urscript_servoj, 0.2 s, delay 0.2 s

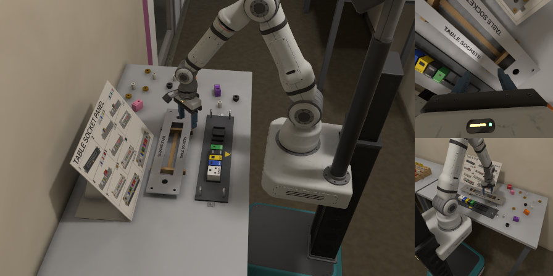R joints 3 22 124 0 33 -56, 482 -19 96, 0 0 -100, 80 -60 0, 64. Torso joints 480. Base. Camera 179 1176 1145, 14 -72 -68, -98 -20 1
servoj([0.0453, 0.3921, 2.1667, 0.0058, 0.5835, -0.9713])
rq_move(108)
set_torso([0.480])
set_base([0.000, 0.000, 0.0000])

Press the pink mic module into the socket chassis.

servoj([0.1453, 0.6088, 1.7775, -0.0005, 0.7578, -0.5549])
set_base([0.000, 0.000, 0.0002])
